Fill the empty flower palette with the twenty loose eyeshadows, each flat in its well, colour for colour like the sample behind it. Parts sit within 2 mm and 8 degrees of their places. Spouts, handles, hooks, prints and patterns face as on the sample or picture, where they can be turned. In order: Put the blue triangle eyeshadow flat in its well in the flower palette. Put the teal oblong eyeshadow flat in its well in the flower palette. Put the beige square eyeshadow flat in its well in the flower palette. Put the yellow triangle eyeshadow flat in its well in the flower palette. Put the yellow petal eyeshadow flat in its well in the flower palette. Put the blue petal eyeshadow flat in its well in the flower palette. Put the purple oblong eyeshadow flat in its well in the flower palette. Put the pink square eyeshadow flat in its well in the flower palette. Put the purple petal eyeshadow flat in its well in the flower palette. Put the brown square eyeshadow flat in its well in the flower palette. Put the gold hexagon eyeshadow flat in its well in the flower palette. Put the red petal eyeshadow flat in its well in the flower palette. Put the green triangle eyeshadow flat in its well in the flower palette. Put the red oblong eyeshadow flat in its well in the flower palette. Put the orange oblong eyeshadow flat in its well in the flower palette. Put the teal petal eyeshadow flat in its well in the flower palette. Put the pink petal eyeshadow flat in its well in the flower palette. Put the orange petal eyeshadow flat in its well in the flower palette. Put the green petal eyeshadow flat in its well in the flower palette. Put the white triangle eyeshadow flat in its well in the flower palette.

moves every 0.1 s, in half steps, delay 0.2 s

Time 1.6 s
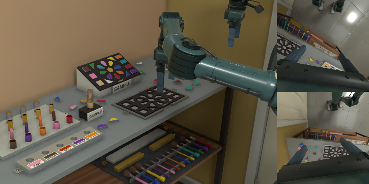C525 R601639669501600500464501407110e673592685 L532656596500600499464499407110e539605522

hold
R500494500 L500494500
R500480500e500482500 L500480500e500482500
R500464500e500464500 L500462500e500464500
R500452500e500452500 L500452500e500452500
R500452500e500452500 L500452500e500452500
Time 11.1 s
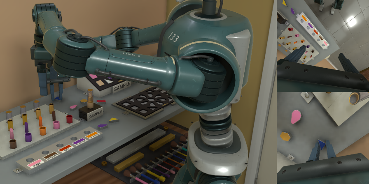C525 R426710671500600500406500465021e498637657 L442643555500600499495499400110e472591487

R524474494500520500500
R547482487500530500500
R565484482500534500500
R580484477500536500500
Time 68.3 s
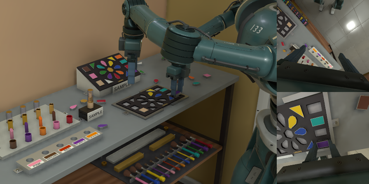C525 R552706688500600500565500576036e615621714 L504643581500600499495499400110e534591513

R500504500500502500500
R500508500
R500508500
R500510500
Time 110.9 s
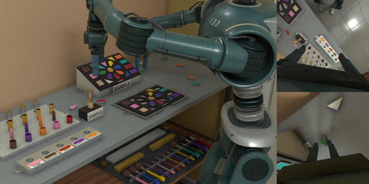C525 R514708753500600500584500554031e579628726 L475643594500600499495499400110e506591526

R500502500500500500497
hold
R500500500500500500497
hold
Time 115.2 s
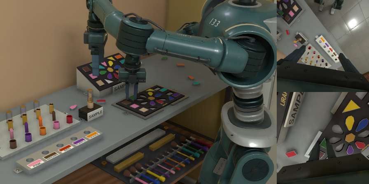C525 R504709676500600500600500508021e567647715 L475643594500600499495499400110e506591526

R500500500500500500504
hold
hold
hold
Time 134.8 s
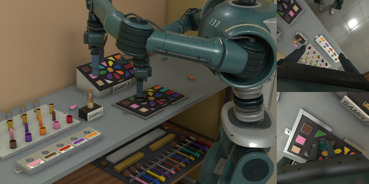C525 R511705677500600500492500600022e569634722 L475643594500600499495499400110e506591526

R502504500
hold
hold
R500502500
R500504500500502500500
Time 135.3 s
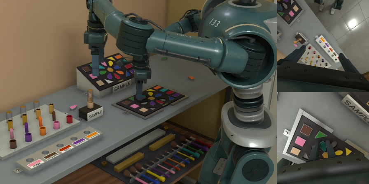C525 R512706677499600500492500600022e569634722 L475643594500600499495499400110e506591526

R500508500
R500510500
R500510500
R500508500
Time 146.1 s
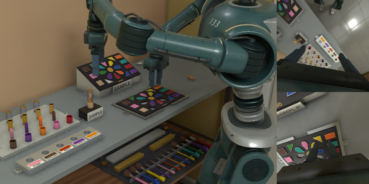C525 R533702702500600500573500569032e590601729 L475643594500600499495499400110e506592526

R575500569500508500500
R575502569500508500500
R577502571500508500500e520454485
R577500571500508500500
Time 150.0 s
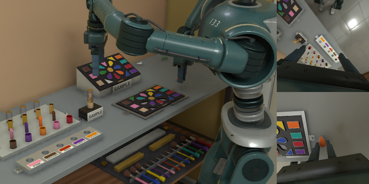C525 R556702709500600500543500590022e594586726 L475643594500600499495499400110e506591526

R445500407500460502500
R450502413500462500500
R454506420500462500500
R466512440498464500500
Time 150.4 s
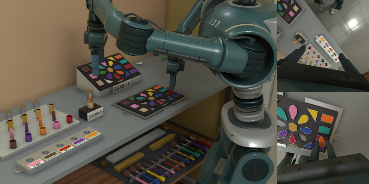C525 R545702690500600500517500599022e589604729 L475643594500600499495499400110e506591526

R478514463500472500500
R490514483500484500500
R497514495
R500510500
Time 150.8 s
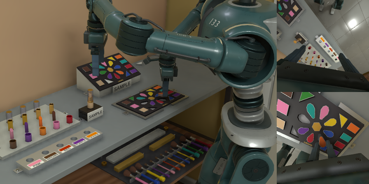C525 R538704679500600500493500600022e584617728 L475643594500600499495499400110e506591526

hold
hold
hold
R502502500
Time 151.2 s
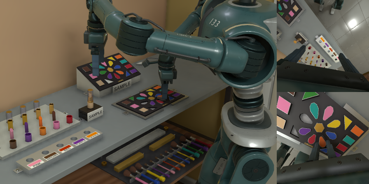C525 R538706679500600500492500600022e584618728 L475643594500600499495499400110e506591526

R502504500
R502506500
R500508500
R500510500
R500510500
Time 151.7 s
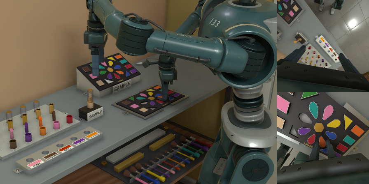C525 R538708679500600500493500600022e584619728 L475643594500600499495499400110e506591526

hold
hold
hold
hold
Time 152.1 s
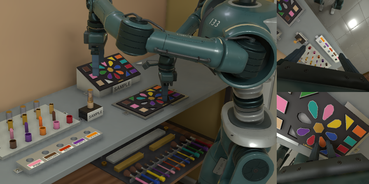C525 R538709679500600500492500600022e584620728 L475643594500600499495499400110e506591526

hold
R500500500500500500504
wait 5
R500492500
R500482502500498500506
R497476514500494500500
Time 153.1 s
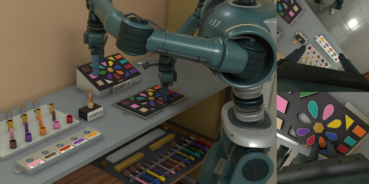C525 R538708679500600500493500600026e584619728 L475643594500600499495499400110e506591526

R494474530500490500500
R489478559500486500500
R484484585500482500500
R479490604500480500500
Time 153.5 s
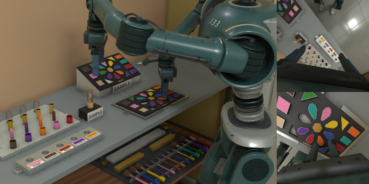C525 R538704683500600500487500599032e586612729 L475643594500600499495499400110e506591526

R478496610500482500500
R477498612500482500500
R479500612500480500500
R479500614502480500500
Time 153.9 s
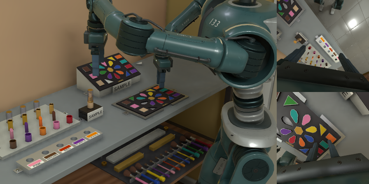C525 R534702705500600500475500597032e589602729 L475643594500600499495499400110e506591526

R477500612502480500500
R477500612500480502500
R480500610500480502500
R479500612502480500500
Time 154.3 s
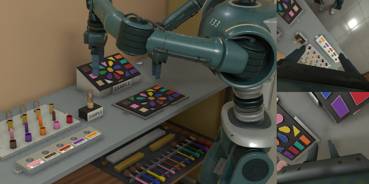C525 R529702728500600500461500592032e589602729 L475643594500600499495499400110e506591526

R477500612502480500500
R477500614502480500500
R477500614502482500500
R481502607502482500500
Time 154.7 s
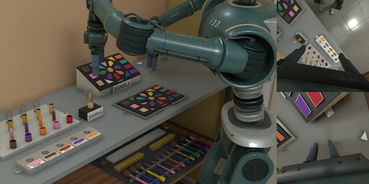C525 R525702752500600500449500586032e585612729 L475643594500600499495499400110e506591526

R483506597502482500500
R487510573502482500500
R490512547502484499500
R496508524
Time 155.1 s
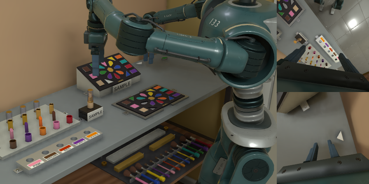C525 R521702773499600499438500579032e574626726 L475643594500600499495499400110e506591526

hold
hold
R500500500500500500500
hold
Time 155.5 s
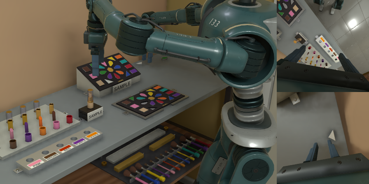C525 R521704777500600500434500575032e569628724 L475643594500600499495499400110e506591526

hold
hold
B497497500
B492490500
B486482500
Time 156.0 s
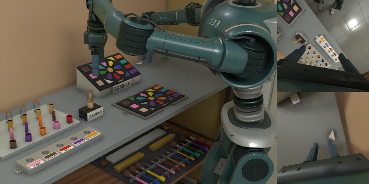C525 R521704778500600500434500575032e569628724 L475643594500600499495499400110e506591527

B481475500
B477470500
B475467500
B475466500
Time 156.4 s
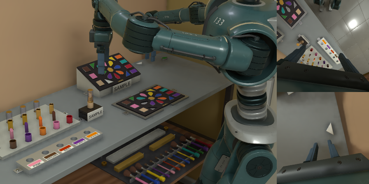C525 R529704787500600500434500575032e577628733 L483643604500600499495499400110e514591536

B476468500
B478472499
B482477499
B487483500
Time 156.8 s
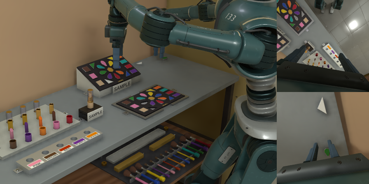C525 R540704800500600500434500575032e588628746 L494643617500600499495499400110e524591549

B493490501
hold
hold
R498498500
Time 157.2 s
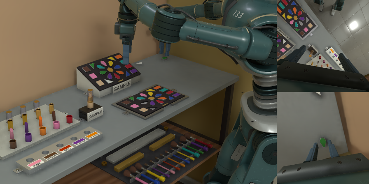C525 R544704805500600500434500575032e592628751 L498643622500600499495499400110e528591553

hold
hold
hold
hold
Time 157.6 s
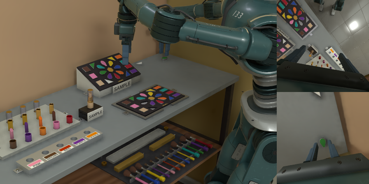C525 R543704804500600500434500575032e591628751 L498643621500600499495499400110e528591553

R499522498
R499540496500500500497
R499534496
R500514500500500500497
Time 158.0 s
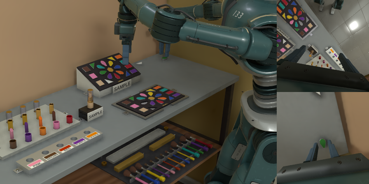C525 R543708804500600500434500575029e590630750 L498643621500600499495499400110e528591553

hold
R500500500500500500497
hold
R500500500500500500497
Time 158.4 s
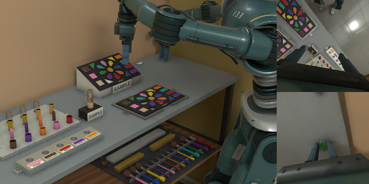C525 R543709804500600500434500575023e589631749 L498643621500600499495499400110e528591553

hold
R500498500500500500497
R500486500
R499472498
R495468488
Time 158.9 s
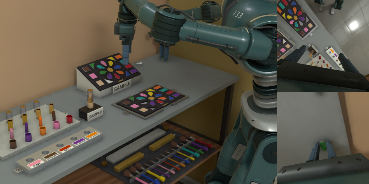C525 R543709804500600500434500575022e589631749 L498643621500600499495499400110e528591553

R491474471500498500500
R482482442
R472486414500496500500
R469492397500496500500
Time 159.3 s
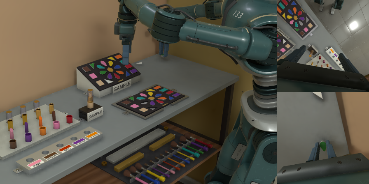C525 R541703800500600500434500575022e596626752 L498643621500600499495499400110e528591553

R467496388500496500500
R467500386498496500500
R469500387498496500500
R472500385498496500500
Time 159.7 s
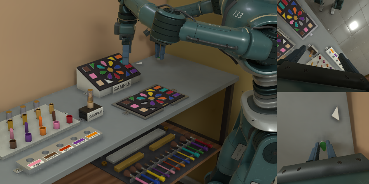C525 R535702778500600501432500573022e601622754 L498643621500600499495499400110e528591553

R472500385500496500500
R473500388500496500500
R475500388500496500500
R476500384498496500500
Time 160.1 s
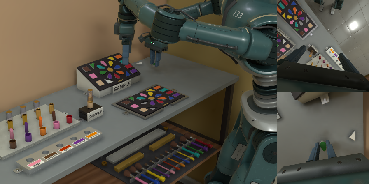C525 R528702752500600501429500571022e599624753 L498643621500600499495499400110e528591553

R478500385498496500500
R480500385500496500500
R482500386500496500500
R482500386
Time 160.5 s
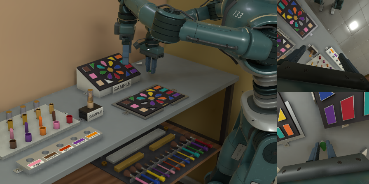C525 R523702731500600500428500569022e593632750 L498643621500600499495499400110e528591553

R484500384500496500500
R487500383
R487500383498496500500
R489500384498496500500
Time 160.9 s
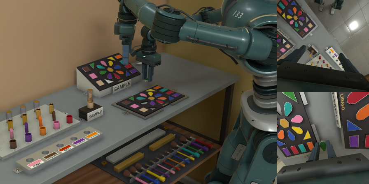C525 R520702706500600501426500567022e583641743 L498643621500600499495499400110e528591553

R490502386
R492504388500498500500
R493506399
R497512425
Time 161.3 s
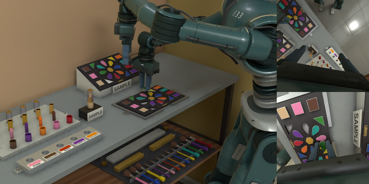C525 R517702682500600500424500565022e571649731 L498643621500600499495499400110e528591553

R497514454
R499514479
R500514494
R500510500
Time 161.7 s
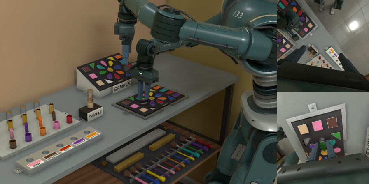C525 R516705668500600500424500565022e566653724 L498643621500600499495499400110e528591553

hold
hold
R502502500
R502506500
R502508500
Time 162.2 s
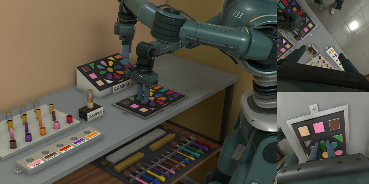C525 R516706668500600500424500565022e566653724 L498643621500600499495499400110e528591553

R500508500
R500510500
R500510500
hold
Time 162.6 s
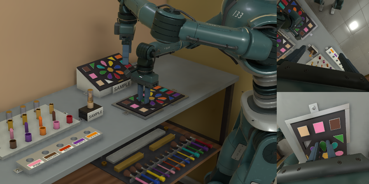C525 R516708668500600500424500565022e567654723 L498643621500600499495499400110e528591553

R500502500
hold
hold
R500500500500500500504
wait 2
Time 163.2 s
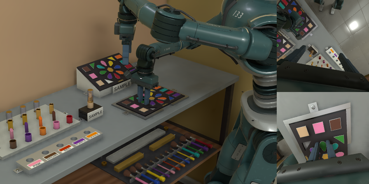C525 R516709668500600500424500565022e567654723 L498643621500600499495499400110e528591553

hold
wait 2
R500492500
R501482502500500500514
R502476515
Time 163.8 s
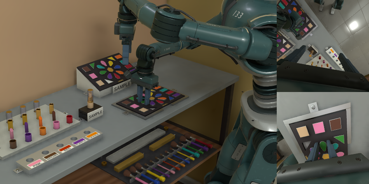C525 R516708668500600500424500565027e567654723 L498643621500600499495499400110e528591553

R502474532
R505476561
R509480587
R510484606500494500500
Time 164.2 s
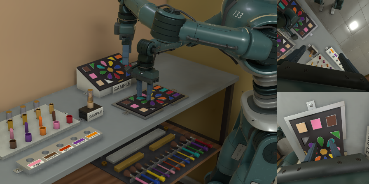C525 R517703675500600500424500565040e569650729 L498643621500600499495499400110e528591553

R508484614500486500500
R504482615500480500500
R501482616500478500500
R501484616500478500500
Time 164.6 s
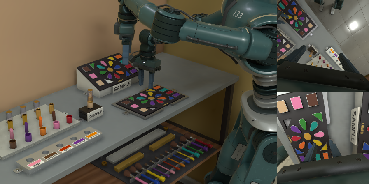C525 R519700698500600500419500559040e580641741 L498643621500600499495499400110e528591553

R499484615500478500500
R497488615502476500500
R493494614502476500500
R491498613500476500500
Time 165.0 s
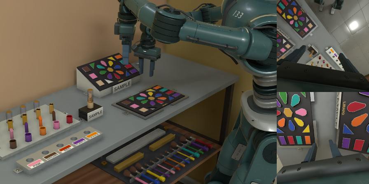C525 R519696722500600500410500544040e588632749 L498643621500600499495499400110e528591553

R489500615500476500500
R489508617500476500500
R485518614502478500500
R482522611502476500500
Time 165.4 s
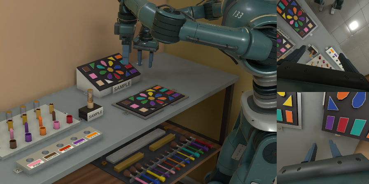C525 R517697746500600500404500529040e591628750 L498643621500600499495499400110e528591553

R479522612502476500500
R478524608500476500500
R479524598502476500500
R484524570502478500500
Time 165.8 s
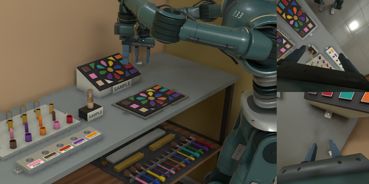C525 R514701770500600499401500513040e583631747 L498643621500600499495499400110e528591553

R489522545502482500500
R495514519
R497504505502496500500
hold
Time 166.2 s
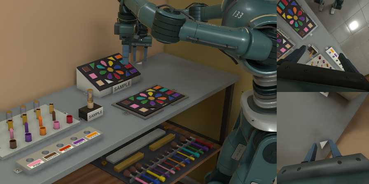C525 R512705781500600500400500501040e573633742 L498643621500600499495499400110e528591553

hold
R498516500
R498530501500498500497
R498526501
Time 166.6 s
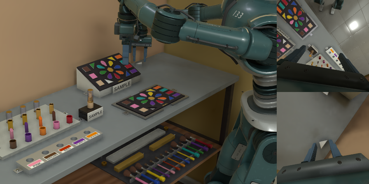C525 R511706781500600500400500500040e573633742 L498643621500600499495499400110e528591553

R498510501500500500497
hold
R500500500500500500497
hold
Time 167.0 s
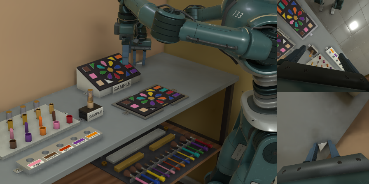C525 R511710781500600500400500499034e570634739 L498643621500600499495499400110e528591553

R500502500500500500497
hold
R500498500500500500497
R500486500
R500472498
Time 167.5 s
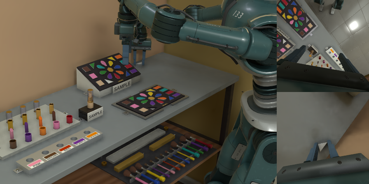C525 R511710781500600500400500499030e570634739 L498643621500600499495499400110e528591553

R502468486
R504472470
R507474442
R510474414
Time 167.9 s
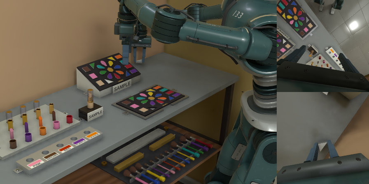C525 R511705779500600500400500499030e576632743 L498643621500600499495499400110e528591553

R513474394500506500500
R514474388500512500500
R513474386498516500500
R513476384498520500500
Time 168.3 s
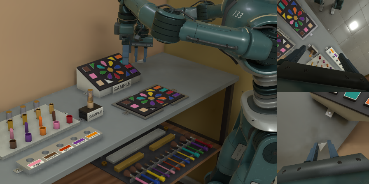C525 R513699758500600501400500503030e587630749 L498643621500600499495499400110e528591553

R513484384498522500500
R513496384498522500500
R511504385498522500500
R511506385498522500500
